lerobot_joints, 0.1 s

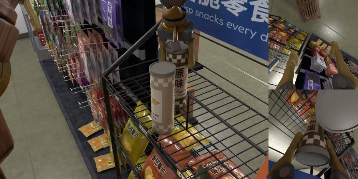R joints 136 7 -39 97 50 -38 -65, 478 -489 186, 26 -2 -97, 8 100 0, 67. L joints 147 -7 40 91 -19 -61 48, 430 -11 285, 0 1 -100, 0 100 1, 100. Torso joints 598. Camera -195 -597 533, 79 29 -55, 31 -95 -7
{"right_j1.pos": 136.4, "right_j2.pos": 7.5, "right_j3.pos": -38.8, "right_j4.pos": 97.5, "right_j5.pos": 49.5, "right_j6.pos": -38.2, "right_j7.pos": -65.5, "right_grip.pos": 67, "left_j1.pos": 147.2, "left_j2.pos": -6.7, "left_j3.pos": 40.1, "left_j4.pos": 90.6, "left_j5.pos": -19.3, "left_j6.pos": -60.5, "left_j7.pos": 47.5, "left_grip.pos": 100, "t1.pos": 597.7}

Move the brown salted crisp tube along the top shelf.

{"right_j1.pos": 138.3, "right_j2.pos": 1.3, "right_j3.pos": -34.4, "right_j4.pos": 101.8, "right_j5.pos": 50.9, "right_j6.pos": -37.2, "right_j7.pos": -66.4, "right_grip.pos": 65, "left_j1.pos": 147.4, "left_j2.pos": -6.6, "left_j3.pos": 40.2, "left_j4.pos": 90.7, "left_j5.pos": -19.2, "left_j6.pos": -60.6, "left_j7.pos": 47.5, "left_grip.pos": 100, "t1.pos": 596.8}
